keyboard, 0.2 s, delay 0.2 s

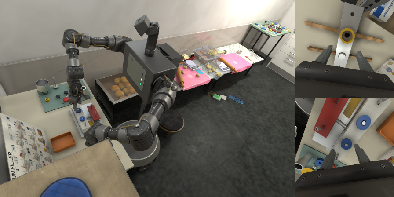R -315 990 822, 0 100 0, -15 0 -99, 58. L -124 1050 474, 0 100 0, -69 0 -73, 72. Base. Camera 1118, 12 71 70, 99 -17 0

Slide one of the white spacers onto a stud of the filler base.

R> a15 w38 e6 x2
